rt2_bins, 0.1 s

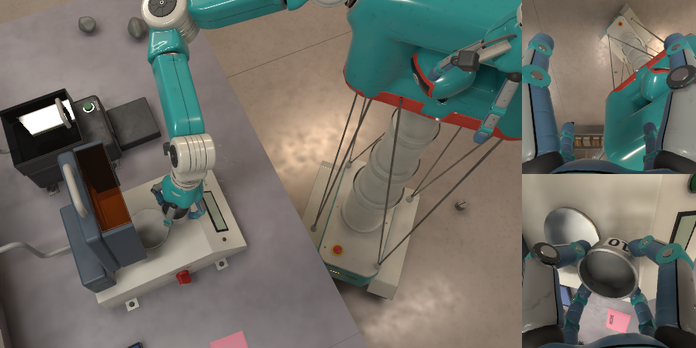R 457 -455 141, 22 -21 -95, 3 98 -21, 54, tips 0 -33 123, 33 0 123, 0 34 123, -34 0 123. L 290 -3 587, 0 0 -100, 0 -100 0, 126, tips 0 73 123, 73 0 123, 0 -73 123, -73 0 123. Camera 730 -165 1109, -39 -14 -91, -34 94 0

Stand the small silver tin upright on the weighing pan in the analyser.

0 136 121 128 128 128 128 175 128 128 128 128 128 128 128 128 128 128 128 128 128 128 128 128 128 128 0 128 128 128 128 128 128 128 128 128 128 128 128
